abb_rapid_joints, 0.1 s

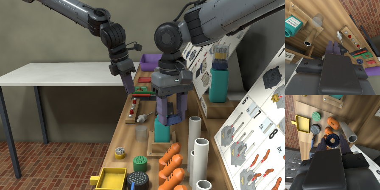R joints -11 42 -56 115 -35 -70 39, 126 -155 193, 0 -1 -100, 85 -52 0, 45. L joints 23 39 -82 101 -25 -54 -98, 290 112 176, 23 -12 -97, 43 90 -1, 5. Torso joints 786. Base. Camera -409 -442 477, 77 54 -34, 57 -82 -3
T_ROB_R: MoveAbsJ [-11.3,41.9,-56.2,114.7,-34.6,-69.7,39.4], vmax, fine, tool0;
T_ROB_R: g_MoveTo 45.0;
T_ROB_L: MoveAbsJ [22.8,39.1,-82.2,101.4,-25.5,-53.9,-98.1], vmax, fine, tool0;
T_ROB_L: g_MoveTo 5.3;
Set_torso [785.8];
Set_base [0.0,0.0,0.0];

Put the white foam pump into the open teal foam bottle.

T_ROB_R: MoveAbsJ [-11.4,41.9,-56.1,114.7,-34.7,-69.8,39.4], vmax, fine, tool0;
T_ROB_R: g_MoveTo 33.0;
T_ROB_L: MoveAbsJ [22.4,37.9,-81.2,98.9,-26.0,-53.0,-96.8], vmax, fine, tool0;
T_ROB_L: g_MoveTo 18.3;
Set_base [-0.2,0.0,0.0];
